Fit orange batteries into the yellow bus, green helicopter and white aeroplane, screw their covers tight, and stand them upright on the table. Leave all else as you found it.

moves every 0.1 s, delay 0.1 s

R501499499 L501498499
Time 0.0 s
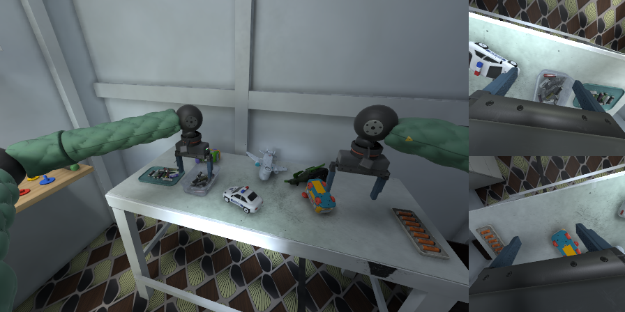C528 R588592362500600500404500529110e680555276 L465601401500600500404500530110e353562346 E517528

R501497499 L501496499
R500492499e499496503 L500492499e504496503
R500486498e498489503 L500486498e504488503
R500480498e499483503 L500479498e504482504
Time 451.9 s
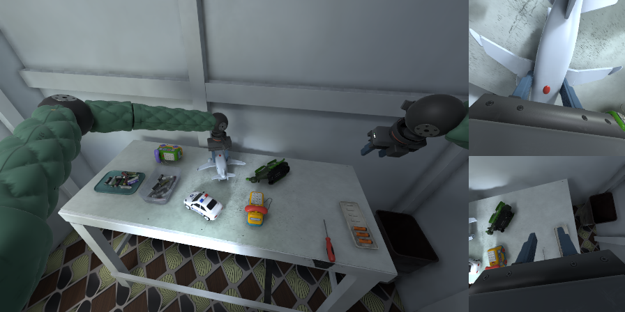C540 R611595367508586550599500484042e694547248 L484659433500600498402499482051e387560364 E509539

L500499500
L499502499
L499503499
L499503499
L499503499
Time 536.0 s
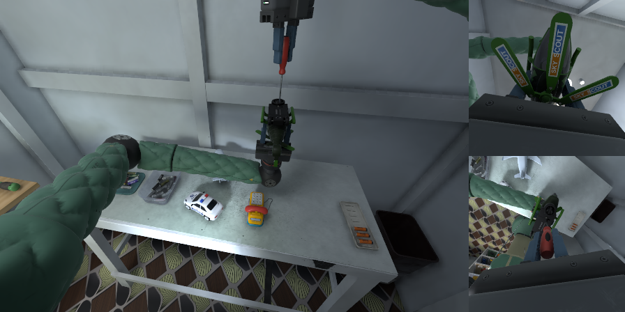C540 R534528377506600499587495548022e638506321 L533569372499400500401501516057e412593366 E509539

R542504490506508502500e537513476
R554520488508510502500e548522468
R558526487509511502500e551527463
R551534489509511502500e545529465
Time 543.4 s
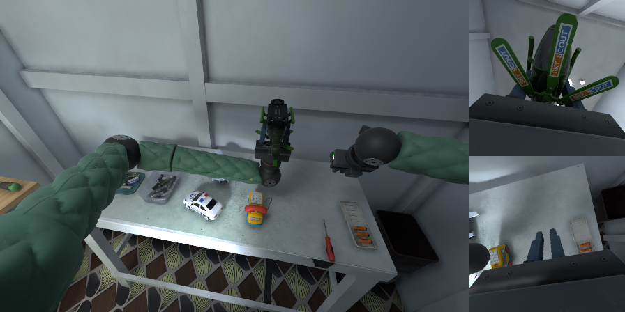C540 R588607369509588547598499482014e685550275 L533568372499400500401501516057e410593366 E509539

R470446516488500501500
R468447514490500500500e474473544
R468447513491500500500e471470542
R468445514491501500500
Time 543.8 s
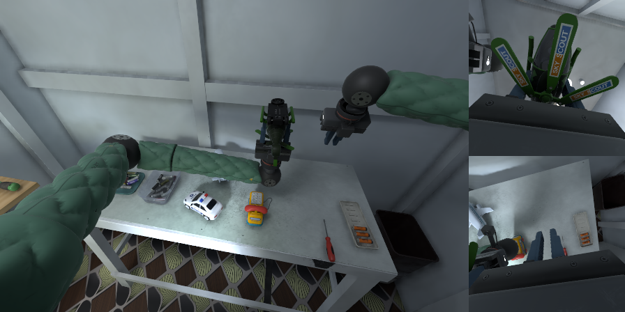C540 R576584376508595530598498482014e675537292 L533568372499400500401501516057e411593366 E509539

R468447514491501501500
R466447513491500501500
R464449510490500500500e463472536
R456456501490500500500
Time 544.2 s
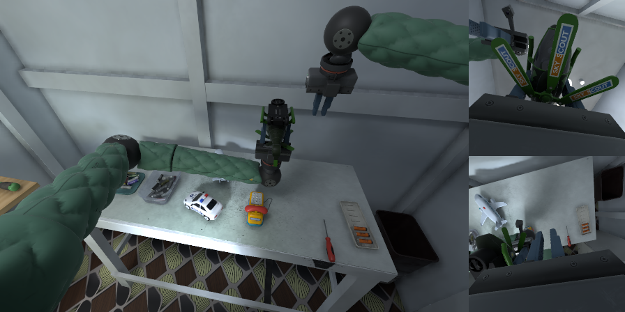C540 R562562382507598517598496482014e661525307 L533569372499400500401501516057e411593366 E509539

R447467491491501500500
R443480484491501501500e459488534
R443487482491500501500e460484529
R461502486494500500500e473483516
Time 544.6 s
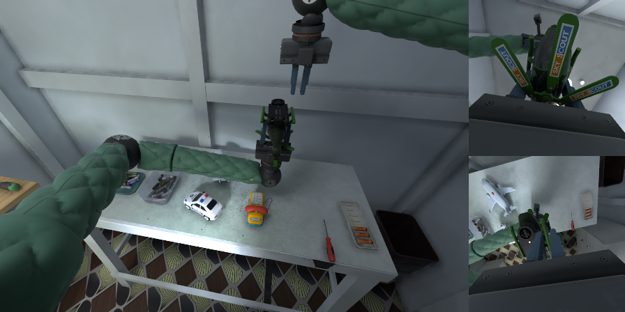C540 R541550379506600502598494481014e644516320 L533569372499400500401501516057e411593366 E509539

R481517491497500500500e487494508
R497516496
R501507498
hold
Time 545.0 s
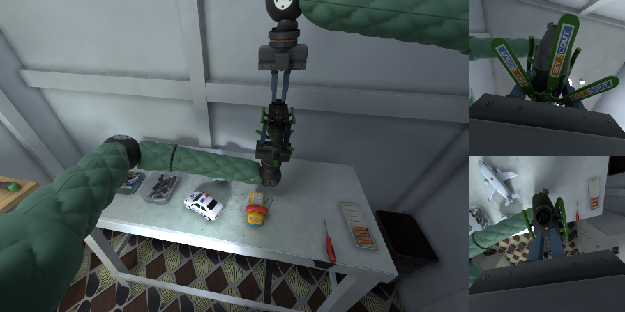C540 R533555376506600498598493482014e642514321 L533569372499400500401501516057e412593366 E509539

hold
hold
hold
hold
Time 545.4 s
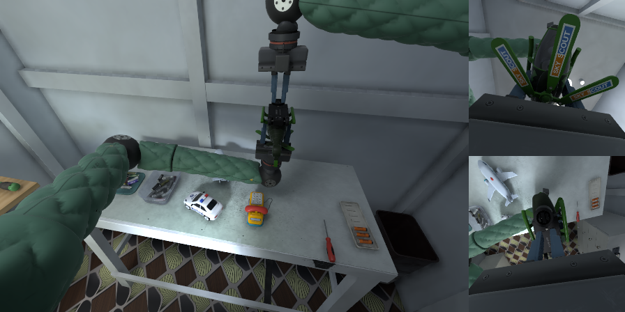C540 R533555376506600498598494482014e642514321 L533569372499400500401501516057e411594366 E509539

R500499498
hold
hold
R499499499
hold
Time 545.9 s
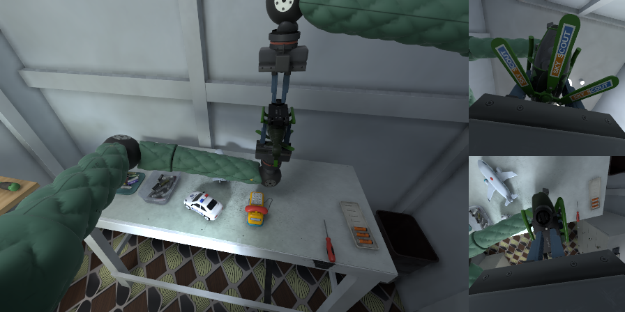C540 R533555376506600498598494482014e642514321 L533569372499400500401501516057e411594366 E509539

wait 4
R500504498500499500500
R500509498
R501510499
R500507499
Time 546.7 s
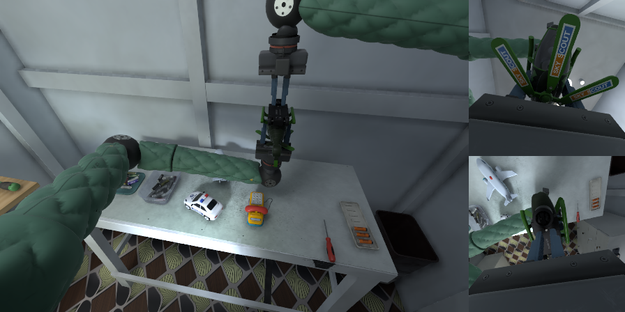C540 R533558376506600498598494483014e642516322 L533569372499400500401501516057e411594366 E509539

hold
hold
R499499498500500500486
hold
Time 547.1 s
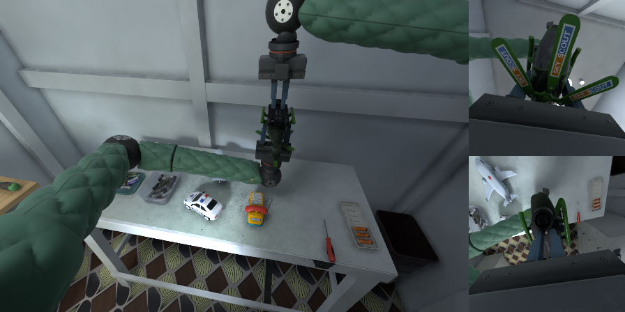C540 R533560376506600498598494483014e643516322 L533569372499400500401501516057e411594366 E509539

hold
hold
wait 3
R500498499
R500496499
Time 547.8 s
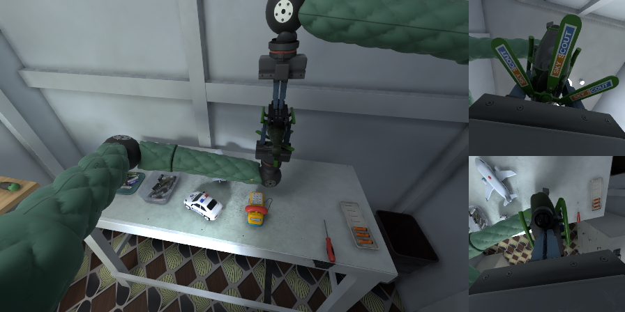C540 R533560376506600498598494483004e643516322 L533569372499400500401501516057e411594366 E509539

R499496499
R499496499
R499495499
R499494499
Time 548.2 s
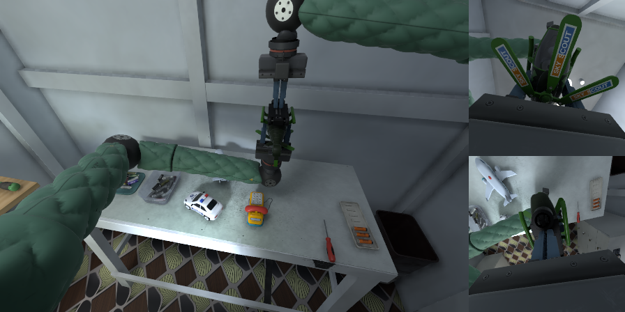C540 R533559376506600498598494483004e642516321 L533569372499400500401501516057e411593366 E509539

R499494499
hold
R499497499
hold
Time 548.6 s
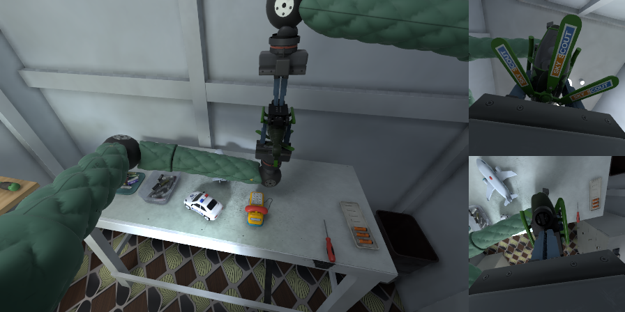C540 R533557376506600498598494483004e642515321 L533569372499400500401501516057e411594366 E509539

hold
hold
R500486498e497496501
R503474497e498491498
R514470492e508493491
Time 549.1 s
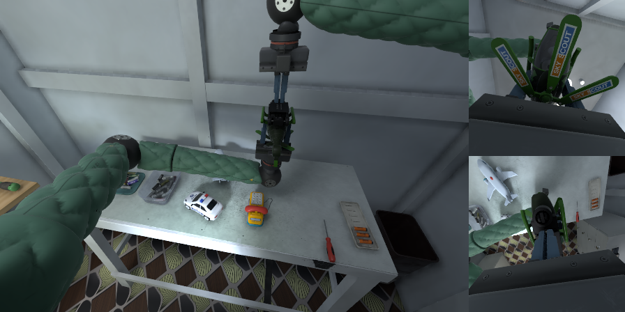C540 R534552375506600498598494483004e642512320 L533569372499400500401501516057e411594366 E509539

R526475487e518498484
R530481486e520501483
R526489489499500500500e516504487
R514495494
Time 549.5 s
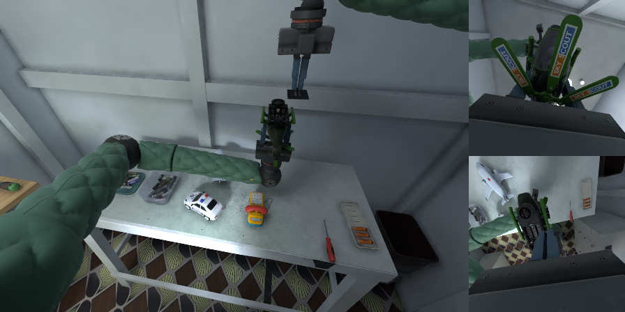C540 R545544371506600498598494483004e650511312 L533568372500400500401500516057e411594366 E509539

hold
hold
hold
hold
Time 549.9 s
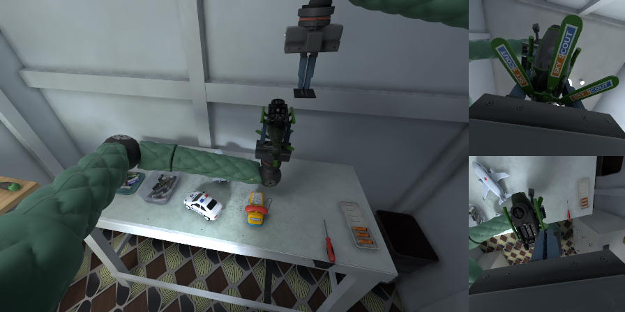C540 R546544371506600497598494483004e651511311 L533569372499400500401501516057e411593366 E509539

hold
R500498498
hold
hold
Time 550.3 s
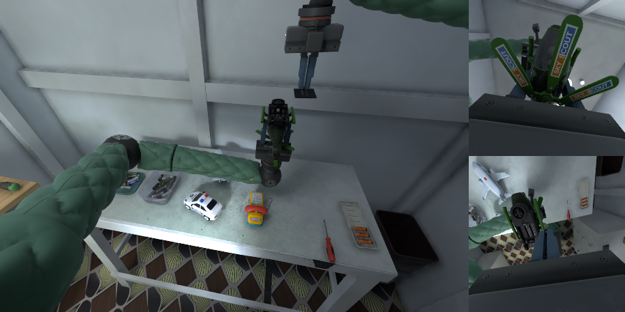C540 R546544370506600497598494483004e651511311 L533569372499400500401501516057e411593366 E509539

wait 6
R498498499
hold
hold
hold
R507509498
R516520498
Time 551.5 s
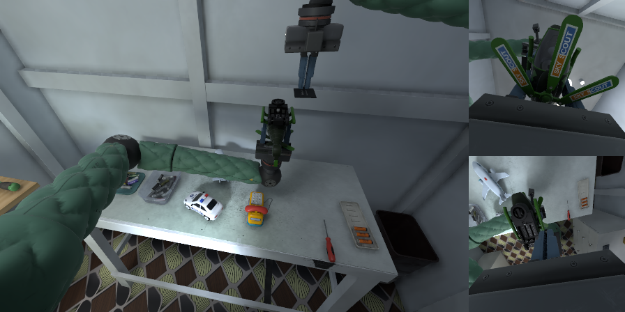C540 R547545370506600497598494483004e652512311 L533569372499400500401501516057e412593366 E509539

R527532498500500501500e521524489
R534540498
R537543498501500501500
R536544498
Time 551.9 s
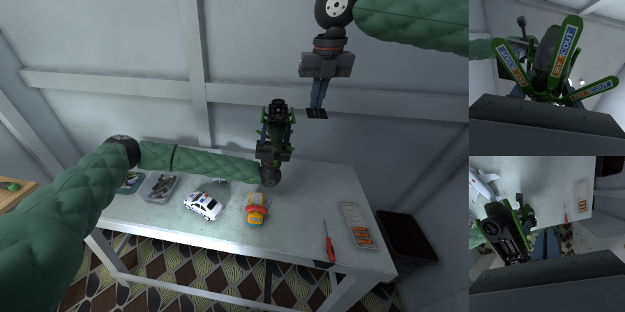C540 R561562370504600498598495483004e663522304 L533569372500400500401500516057e411593366 E509539

R537545497e525530479
R536544498501500501500e522526478
R535545499
R533547499
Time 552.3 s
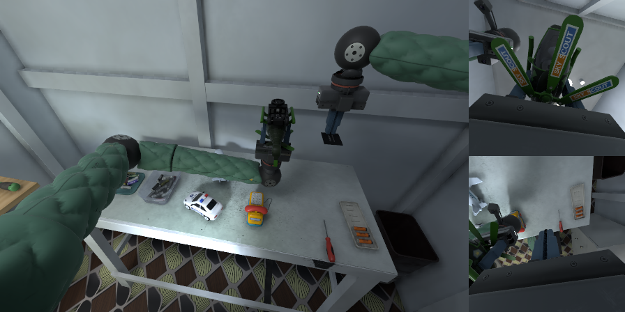C540 R577582370503600499598497483004e674534293 L533569372500400500401500516057e411593366 E509539

R527551502
R518553506500501500500e506527496
R508555510501501501500e500524504
R500556513e495523511
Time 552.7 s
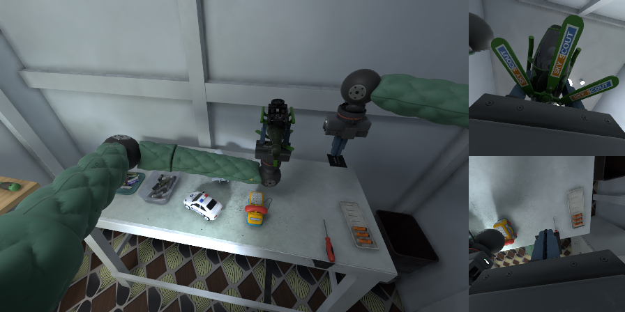C540 R586606373502600498598497482004e678546289 L533569372500400500401500516057e410594366 E509539

R494555514
R492555515
R492554515501500501500
R492556515e486528520
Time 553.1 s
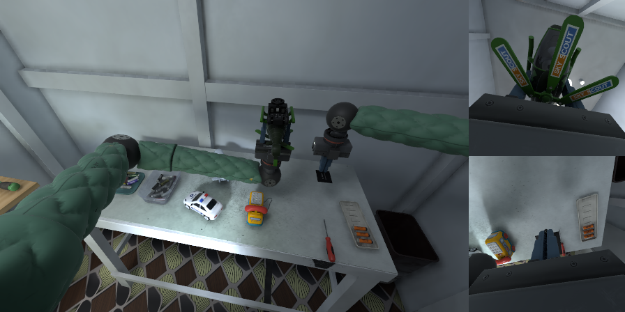C540 R584630379502600499598498482004e674556295 L533568372499400500401501516057e411593366 E509539

R492555515501500501500e485526520
R491555515e483527521
R493552512e485528517
R495548508e486527514
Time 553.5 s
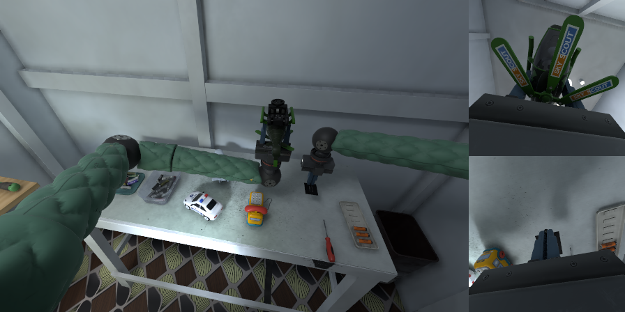C540 R581655386501600499598499482004e669566302 L533569372499400500401501516057e411594366 E509539

R497538504e489520511
R498526502
R499513500
hold
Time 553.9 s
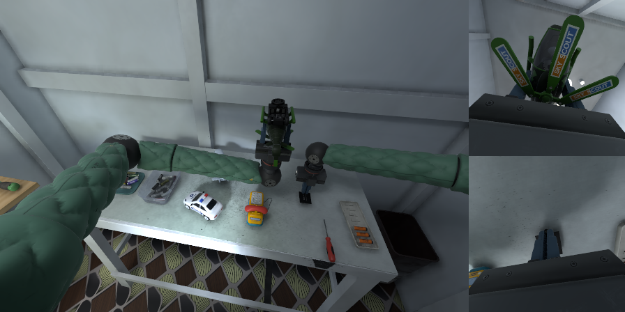C540 R580667387501600499598499482004e666572304 L533568372500400500401500516057e411593366 E509539

R499498499
hold
hold
R499500500501500501500
R498502500
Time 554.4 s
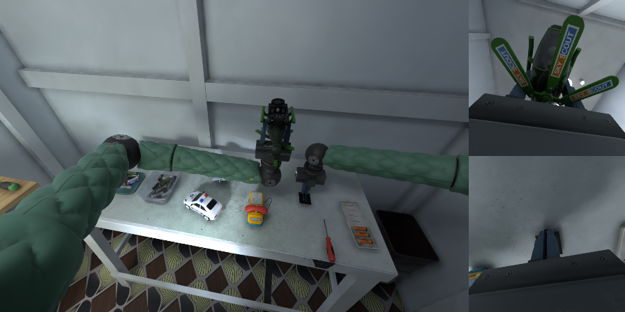C540 R580668387500600500598500482004e667572304 L533568372499400500401501516057e411593366 E509539

R499504500
R499503501500499500500
hold
hold
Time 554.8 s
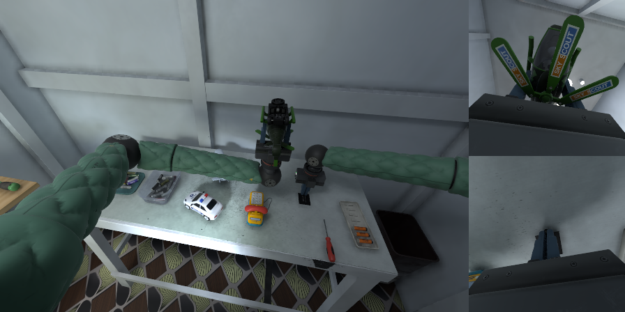C540 R580669388500600500599501483004e666573304 L533568372499400500401501516057e411593366 E509539

R499499499
hold
R499499499500500500513
hold
hold
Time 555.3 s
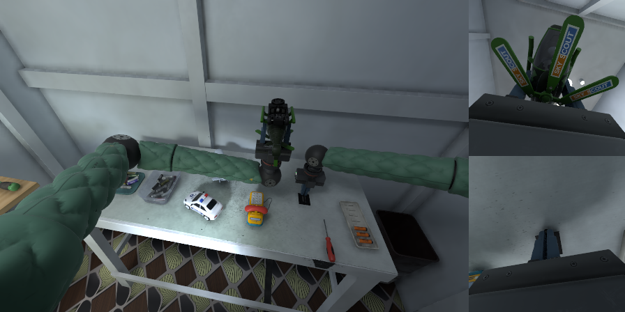C540 R580670388499600500598501483012e666573304 L533568372500400500401500516057e411593366 E509539

hold
hold
hold
R500483498500501500500
R503470494500505500500
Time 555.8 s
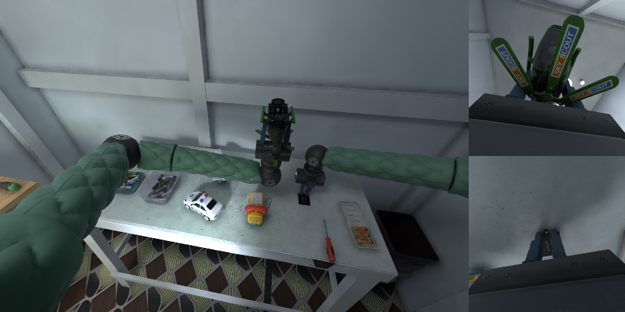C540 R580668387499600500598501482017e667572303 L533568372500400500401500516057e411593366 E509539

R517470480500519500500
R532479464500534500500e526491465
R542486455500543500500
R544491453500546500500
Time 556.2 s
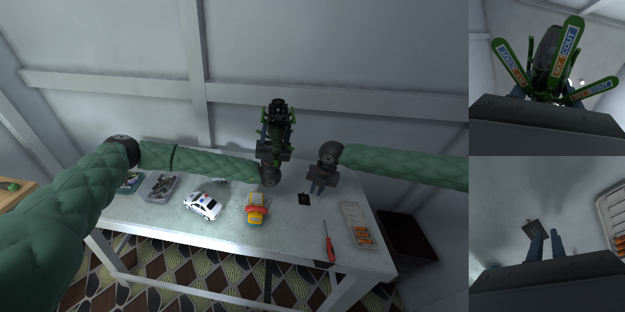C540 R592658375499600501582501442017e678568288 L533568372500400500401500516057e411593366 E509539

R543495453499546500500
R542494453499546500500
R542494453499545500500e522495444
R540494456499543499500e518492448
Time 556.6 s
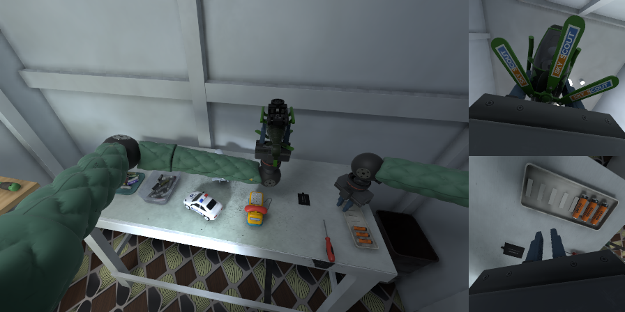C540 R611656355499600501526501404017e690567261 L533569372500400500401500516057e410593366 E509539

R532494465499535499500
R523496474499525500500
R511498487500513500500
R502498496
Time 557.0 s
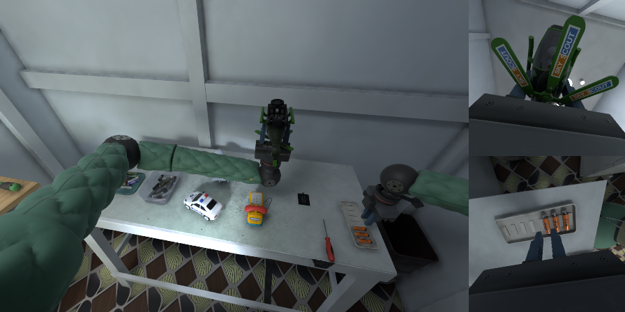C540 R621655344500600500488500401017e694565246 L533569373500400500401500516057e410594367 E509539

hold
hold
hold
hold
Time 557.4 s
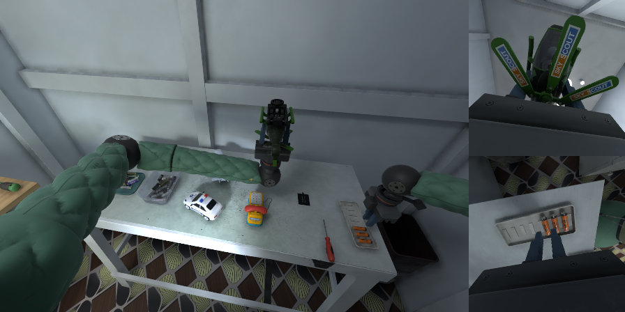C540 R621655344500600500487500401017e694565246 L533569372499400500401501516057e410594366 E509539

hold
hold
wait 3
R500498500
hold
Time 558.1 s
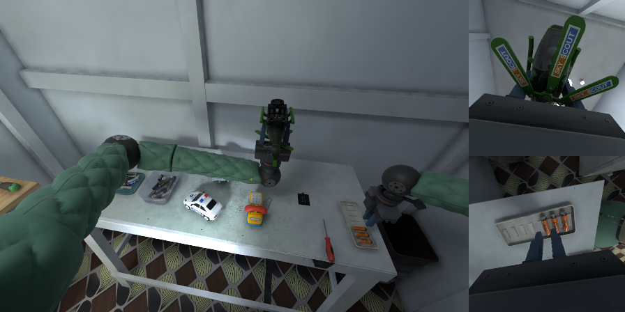C540 R621655344500600500488500401017e694565246 L533569372499400500401500516057e410594366 E509539

hold
hold
R501509500
R502519501500499500500
R503525501499498500500
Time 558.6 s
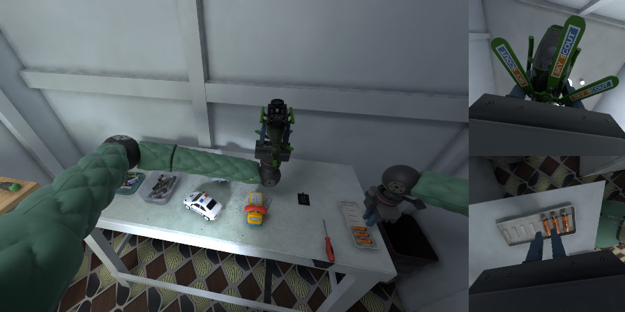C540 R622658344500600500488500401017e694566247 L533569372499400500401501516057e410594367 E509539

R503524501
R501519500500499500500
R500513499
R499505499
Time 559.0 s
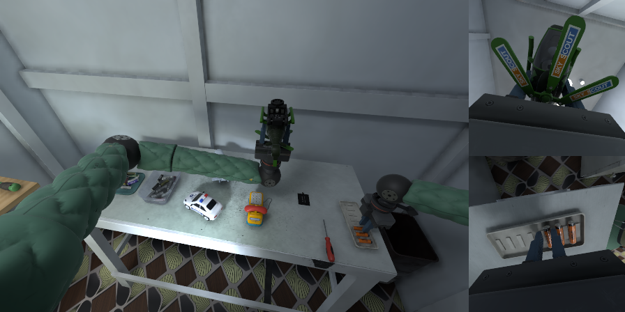C540 R623668345500600499490499401017e693569249 L533569372500400500401500516057e410594366 E509539

hold
hold
R499498499500500500497
hold
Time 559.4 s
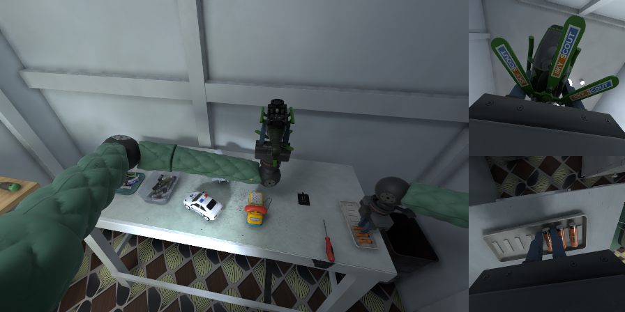C540 R623669345500600499490499401017e693569249 L533569372499400500401500516057e410594366 E509539

hold
R499498499500500499497
hold
R499499500500500500497
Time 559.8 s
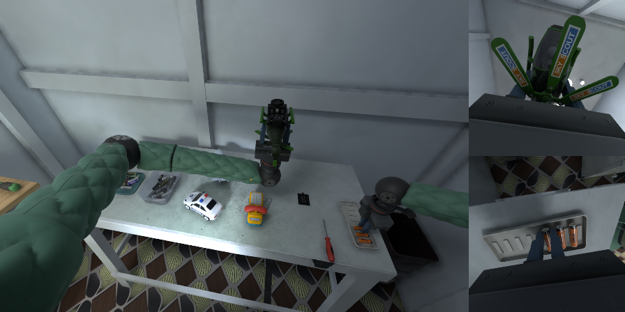C540 R623669345500600499490499401014e693569249 L533569372500400500401500516057e410594366 E509539

R499499500501500500497
R499499499501500500497
R499498499500500500500
R499498499500500500497
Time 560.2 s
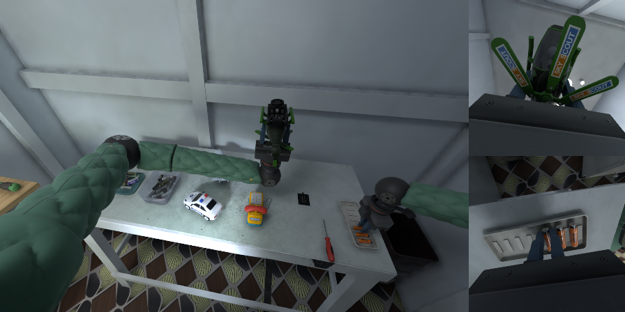C540 R623669345500600500490500401014e693569249 L533569372500400500401500516057e410594366 E509539

hold
R499496499
R499485500
R498470501500499500500e500491503
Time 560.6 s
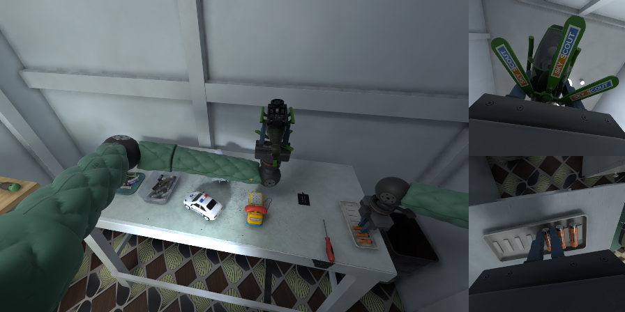C540 R623668345500600500490500401014e693569248 L533569372500400500401500516057e410594366 E509539

R493456506499495500500e499487509
R487447513499491499500
R481443518499488499500
R479444521499487500500
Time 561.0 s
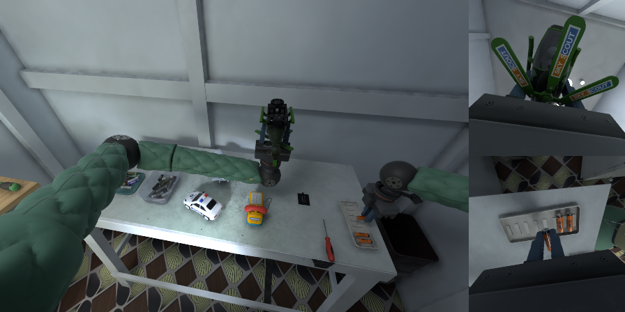C540 R619649349501600499499499400014e693563252 L533569372499400500401501516057e410594367 E509539

R478445523499485500500e492487532
R477444523500484500500e491484533
R477444523500485500500e489482535
R478444522499485500500
